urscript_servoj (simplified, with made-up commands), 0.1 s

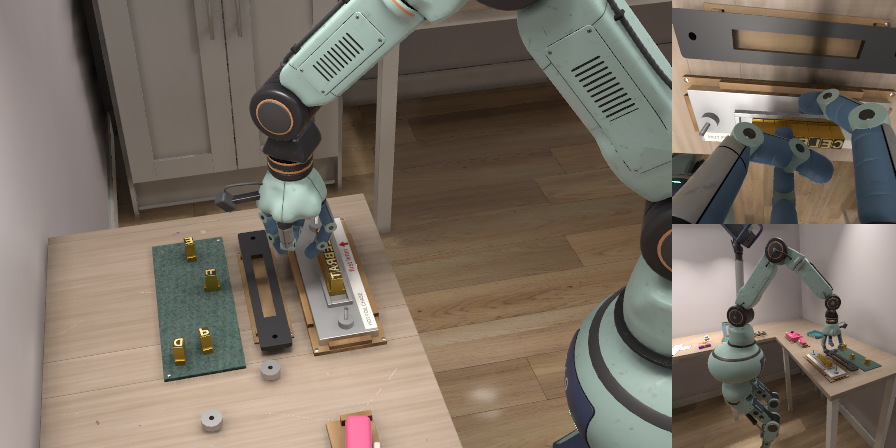R joints 16 26 106 4 40 81, 447 -131 83, 0 0 -100, -16 -99 0, 33, tips 0 29 102, 20 11 146, -20 11 146. Torso joints 263. Base. Camera 320 775 922, 6 -76 -65, -100 -7 0
servoj([0.2748, 0.4570, 1.8451, 0.0637, 0.6970, 1.4070])
rq_move(195)
set_thumb([0.000, 0.029, 0.102])
set_index([0.020, 0.011, 0.146])
set_middle([-0.020, 0.011, 0.146])
set_torso([0.263])
set_base([0.000, 0.000, 0.0000])

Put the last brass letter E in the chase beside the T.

servoj([0.2816, 0.5866, 1.5921, 0.0569, 0.8202, 1.7767])
set_thumb([0.000, 0.028, 0.103])
